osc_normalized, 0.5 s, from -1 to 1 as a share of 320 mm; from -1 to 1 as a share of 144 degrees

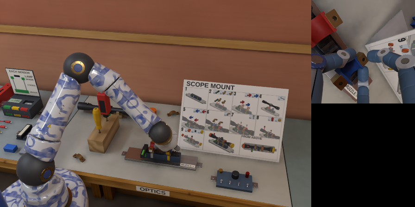R 404 -360 83, 64 -2 -77, 37 -87 33, 22, tips 0 -21 146, 13 8 144, -18 10 146. Base. Camera -489 -524 915, 80 20 -57, 22 -98 -3

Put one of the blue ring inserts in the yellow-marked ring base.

[0.000, 0.000, 0.000, 0.000, 0.000, 0.000, 0.64, 0.000, -0.019, 0.005, 0.006, 0.003, 0.000, -0.019, 0.023, 0.008, 0.000, 0.000, 0.000]
